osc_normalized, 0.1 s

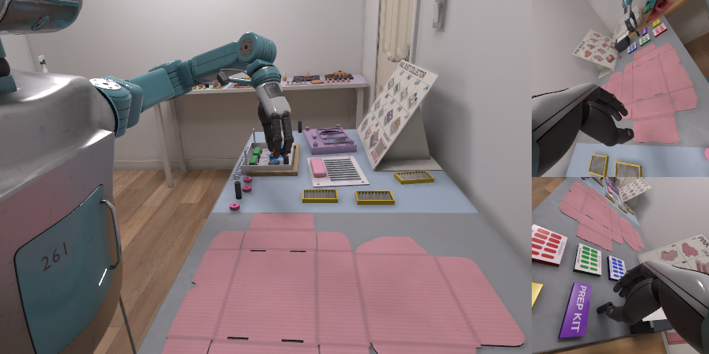R 457 -389 73, 0 0 -100, 54 84 0, 29, tips 15 25 124, 24 68 125, 7 69 125. L 431 334 167, 0 0 -100, -51 86 -1, 26, tips 15 -26 125, 23 -67 126, 6 -68 126. Base. Camera 510 -414 418, -13 91 -39, 99 11 -6

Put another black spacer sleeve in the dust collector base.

[0.003, -0.014, -0.050, 0.000, 0.000, 0.000, 0.41, 0.000, 0.000, 0.000, 0.000, 0.000, 0.000, 0.000, 0.000, 0.000, 0.000, 0.000, 0.000, 0.000, 0.000, 0.000, 0.45, 0.000, 0.000, 0.000, 0.000, 0.000, 0.000, 0.000, 0.000, 0.000, 0.000, 0.000, 0.000]
